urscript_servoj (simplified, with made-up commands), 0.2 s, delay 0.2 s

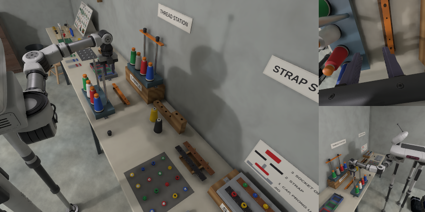R joints -86 99 84 82 82 98 -86, 652 408 210, -1 0 -100, 100 0 -1, 40. Torso joints 663. Base. Camera 345 -571 830, 45 60 -67, 84 -54 8
servoj([-1.5020, 1.7311, 1.4672, 1.4237, 1.4260, 1.7020, -1.5067])
rq_move(162)
set_torso([0.663])
set_base([0.000, 0.000, 0.0000])

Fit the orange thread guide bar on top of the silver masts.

servoj([-1.3922, 1.6044, 1.5722, 1.2768, 1.5373, 1.5846, -1.4525])
